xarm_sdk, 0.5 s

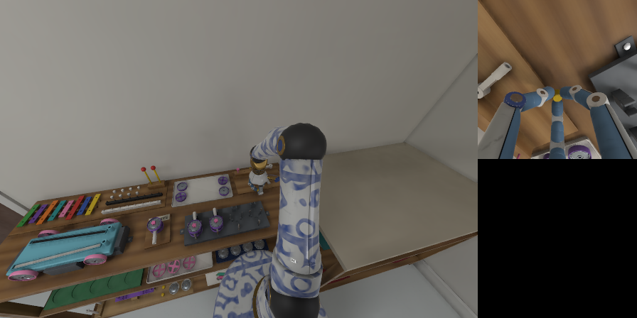R 503 -82 817, 2 -9 -100, -46 89 -9, 11, tips 0 -14 146, 11 6 146, -11 7 146. Base. Camera 22 133 1486, 73 -17 -66, -22 -98 0
arm.set_servo_cartesian([503.3, -81.8, 816.7, -175.1, -1.2, -152.9])
arm.set_gripper_position(63)
arm.move_thumb(0.0, -13.6, 146.2)
arm.move_index(11.4, 6.4, 146.2)
arm.move_middle(-11.4, 6.5, 146.3)
base.move(0.0, 0.0, 0.0)

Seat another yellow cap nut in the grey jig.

arm.set_servo_cartesian([528.0, -74.7, 823.8, -155.6, -3.8, -163.0])
arm.set_gripper_position(0)
arm.move_thumb(0.0, -10.7, 144.8)
arm.move_index(7.8, 3.9, 144.1)
arm.move_middle(-7.9, 3.9, 144.1)
base.move(0.1, 0.1, 0.0)
